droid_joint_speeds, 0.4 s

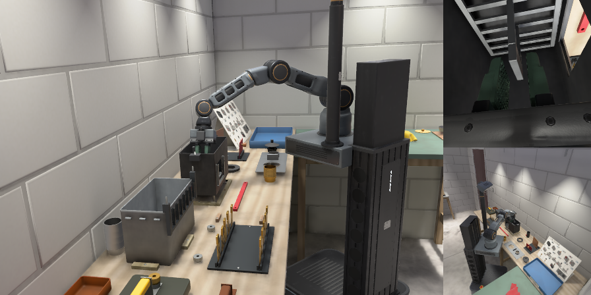R joints -71 60 59 22 54 -75, 214 614 170, -23 25 -94, -72 -69 0, 23. Torso joints 585. Base. Camera -1037 1393 594, 79 -55 -26, -58 -81 -4

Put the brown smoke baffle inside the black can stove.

[0.08, -0.35, 0.10, -0.14, 0.27, 0.09, 0.65, 0.000, 0.000, 0.000, 0.000]
